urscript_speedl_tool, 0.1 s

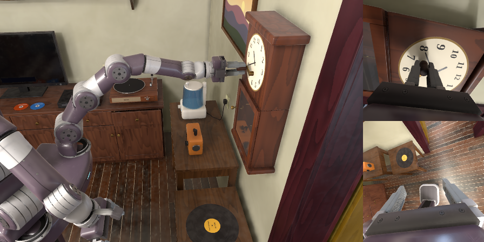R -190 708 456, 37 90 23, 6 22 -97, 94. L 242 479 1039, 100 0 9, 0 -100 -1, 22. Camera 1997, 0 58 81, 100 1 0

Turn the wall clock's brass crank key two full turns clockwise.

speedl(in_tool([0.002, -0.004, 0.001, 0.00, 0.00, 0.00]), a=5) # right
rq_move(0) # right
speedl(in_tool([-0.031, 0.057, 0.006, 0.03, 0.01, 1.81]), a=5) # left
rq_move(221) # left
